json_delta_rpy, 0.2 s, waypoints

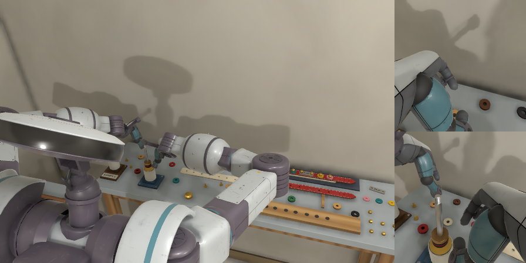R 766 171 933, -3 43 -90, 99 13 3, 16, tips 25 32 133, 26 82 136, 9 55 83. L 892 302 928, 23 -35 -91, -82 -58 1, 29, tips 24 -24 134, 24 -93 135, 9 -54 92. Camera -344 -437 1934, 78 28 -57, 29 -95 -7

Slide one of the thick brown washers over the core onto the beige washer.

{"right": {"position": {"x": 38.6, "y": -29.6, "z": -15.2}, "rotation": {"roll": 0.1, "pitch": 0.6, "yaw": -6.3}, "grip": 0.22, "thumb": {"thumb_x": -1.0, "thumb_y": -8.1, "thumb_z": 1.0}, "index": {"index_x": -1.1, "index_y": 9.2, "index_z": -0.5}, "middle": {"middle_x": 0.0, "middle_y": -1.0, "middle_z": 5.6}}, "left": {"position": {"x": 29.2, "y": -20.6, "z": -35.1}, "rotation": {"roll": 0.0, "pitch": 0.0, "yaw": 3.5}, "thumb": {"thumb_x": 0.1, "thumb_y": 0.3, "thumb_z": 0.0}, "index": {"index_x": 0.1, "index_y": 0.7, "index_z": 0.1}, "middle": {"middle_x": 0.0, "middle_y": -0.3, "middle_z": -0.1}}}
